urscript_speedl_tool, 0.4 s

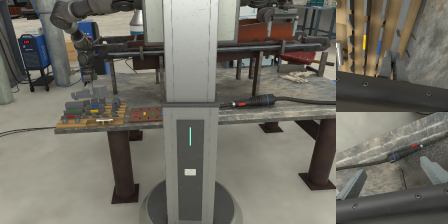R 568 215 1362, 0 100 0, -100 0 8, 110. L -482 534 1470, -1 100 0, -6 0 100, 6. Base. Camera 678, -1 42 91, 100 4 0

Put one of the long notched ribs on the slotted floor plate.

speedl(in_tool([0.000, 0.000, 0.000, 0.00, 0.00, 0.00]), a=5) # right
rq_move(0) # right
speedl(in_tool([-0.253, -0.079, -0.016, 0.00, 0.00, 0.00]), a=5) # left
rq_move(254) # left
set_base([0.000, 0.000, 0.000])
